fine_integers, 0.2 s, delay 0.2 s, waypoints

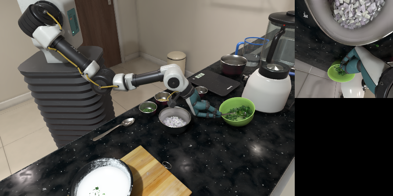R 712 -327 46, 94 -31 -14, -6 24 -97, 0, tips 16 41 124, 17 52 125, 6 45 63, -10 43 55, -22 41 51. Camera 504 -908 544, -9 81 -58, 100 7 -5
71151,-32748,4625,-9310,16263,-12107,0,1627,4067,12404,1712,5183,12548,643,4470,6258,-989,4298,5548,-2154,4132,5090

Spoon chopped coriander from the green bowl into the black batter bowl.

71316,-32686,6026,-7550,14565,-12744,0,1951,6167,11506,2057,3018,11524,643,4471,6304,-1009,4276,5550,-2110,4094,5128
